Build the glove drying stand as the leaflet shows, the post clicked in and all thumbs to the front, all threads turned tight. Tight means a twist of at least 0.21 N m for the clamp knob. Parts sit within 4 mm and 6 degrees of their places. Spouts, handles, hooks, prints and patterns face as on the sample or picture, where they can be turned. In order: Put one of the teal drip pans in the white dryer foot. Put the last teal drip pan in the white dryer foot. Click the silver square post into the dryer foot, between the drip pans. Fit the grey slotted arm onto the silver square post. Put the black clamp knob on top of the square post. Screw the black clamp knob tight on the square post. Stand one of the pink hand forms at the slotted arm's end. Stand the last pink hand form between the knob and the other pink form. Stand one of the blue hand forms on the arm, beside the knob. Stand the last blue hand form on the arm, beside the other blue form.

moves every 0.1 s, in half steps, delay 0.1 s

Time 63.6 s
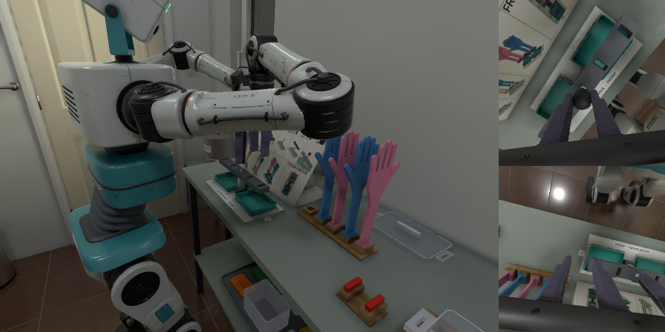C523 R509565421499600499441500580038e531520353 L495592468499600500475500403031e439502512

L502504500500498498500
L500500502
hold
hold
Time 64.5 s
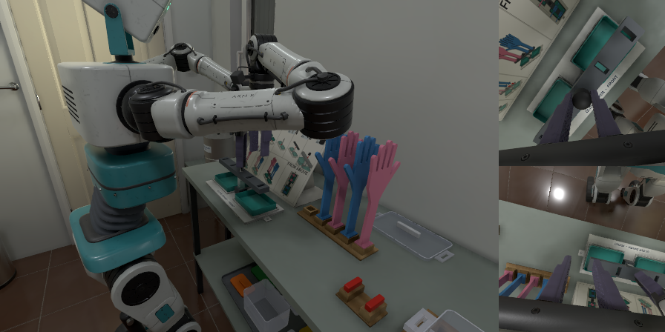C523 R509565421499600499441500581038e531520353 L495594468499600500476500403031e439504512

hold
L500504500
hold
hold
L500500500500542500500
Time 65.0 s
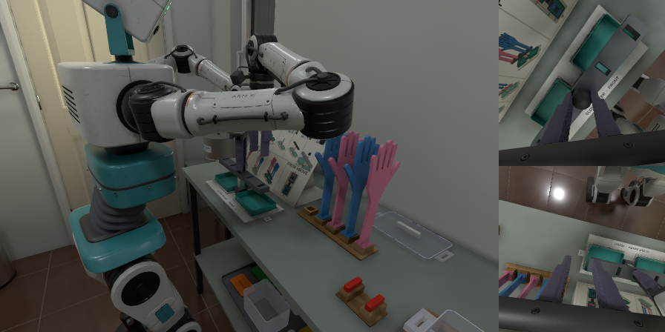C523 R509565421499600499441500581038e531520353 L495597468500600500476500403031e440505512

L500500500500584500500
L500500500500596500500
L500500500498596502500
L500500500498598502500
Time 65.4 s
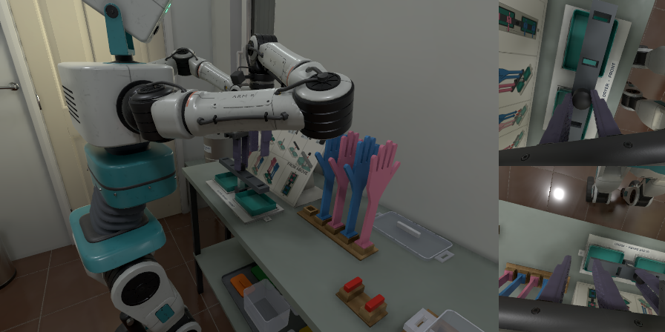C523 R509565421499600499441500581038e531520353 L495597468500600501426500432031e440509514

L500500500498598502500e501512504
L500500500498598502500
L500500500498598502500
L500500500498598502500
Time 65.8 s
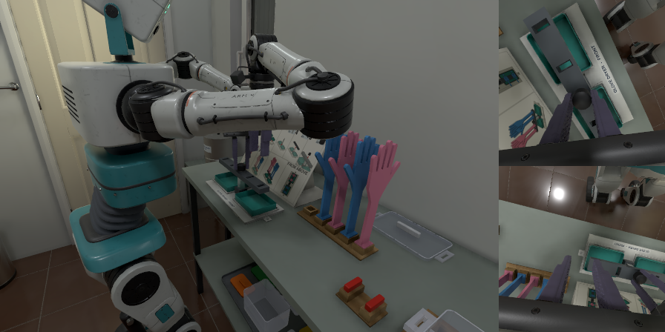C523 R509565421499600499441500581038e531520353 L495597468500600501400500501031e440512515

L500500500498598502500
L500500500498598502500
L500500500498598502500
L500500500500598502500e502506500
